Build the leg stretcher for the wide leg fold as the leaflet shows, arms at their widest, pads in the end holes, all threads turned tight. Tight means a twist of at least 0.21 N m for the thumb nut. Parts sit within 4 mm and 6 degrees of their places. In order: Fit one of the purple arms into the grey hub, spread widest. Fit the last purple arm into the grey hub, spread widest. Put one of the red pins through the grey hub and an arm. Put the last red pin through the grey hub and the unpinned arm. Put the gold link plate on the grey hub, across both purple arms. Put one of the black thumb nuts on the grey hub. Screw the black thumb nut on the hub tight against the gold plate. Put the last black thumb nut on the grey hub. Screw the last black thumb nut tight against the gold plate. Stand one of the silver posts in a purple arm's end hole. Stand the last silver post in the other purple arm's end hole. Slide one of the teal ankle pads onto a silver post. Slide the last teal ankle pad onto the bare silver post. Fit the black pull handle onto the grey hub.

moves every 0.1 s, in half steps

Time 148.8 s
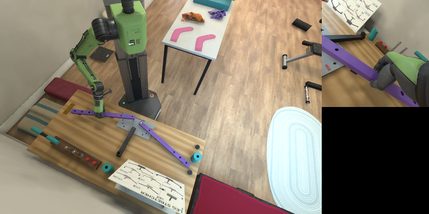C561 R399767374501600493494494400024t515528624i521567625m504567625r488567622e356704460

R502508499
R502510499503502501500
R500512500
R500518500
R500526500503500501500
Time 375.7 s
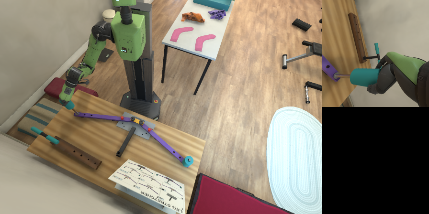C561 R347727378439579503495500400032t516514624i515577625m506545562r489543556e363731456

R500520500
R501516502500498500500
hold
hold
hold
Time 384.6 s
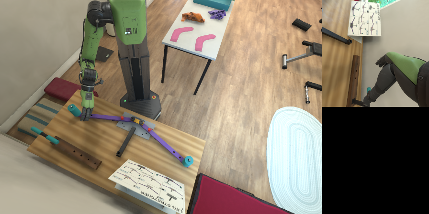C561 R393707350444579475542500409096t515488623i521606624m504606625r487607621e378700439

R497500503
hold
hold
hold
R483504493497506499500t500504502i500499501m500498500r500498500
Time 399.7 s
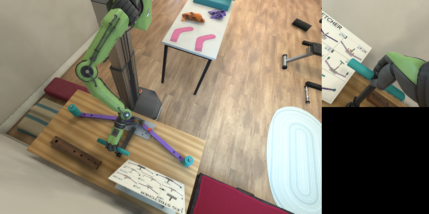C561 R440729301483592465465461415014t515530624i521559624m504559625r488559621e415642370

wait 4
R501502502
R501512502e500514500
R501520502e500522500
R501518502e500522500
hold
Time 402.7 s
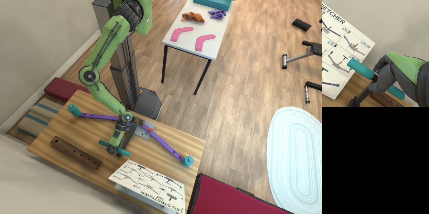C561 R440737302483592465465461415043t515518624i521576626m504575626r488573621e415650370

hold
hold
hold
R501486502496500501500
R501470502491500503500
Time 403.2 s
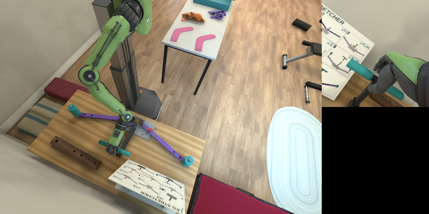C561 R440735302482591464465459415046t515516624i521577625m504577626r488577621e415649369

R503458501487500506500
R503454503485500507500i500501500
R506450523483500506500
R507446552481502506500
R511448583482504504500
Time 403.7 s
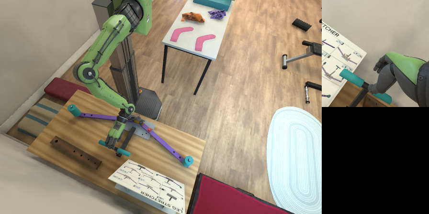C561 R441722308477584451467446422047t515516624i521577625m504577626r488577621e417638364

R514452603485506501500
R515460607
R511468595497504499500
R508478573501502497500
R507486552
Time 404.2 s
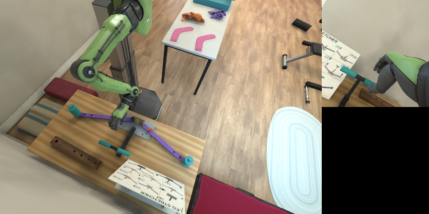C561 R444713332478583448464444425047t515516624i521577625m504577626r488577621e417634363

R504492530
hold
hold
hold
hold
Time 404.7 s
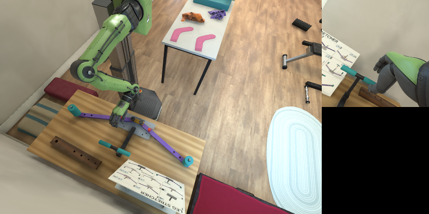C561 R445713334478583449464444425047t515516624i521577625m504577626r488577621e417634363

hold
R501500502
hold
hold
hold
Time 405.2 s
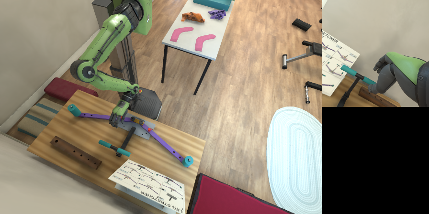C561 R445712334478583449464444425047t515516624i521577625m504577626r488577621e417634363

done
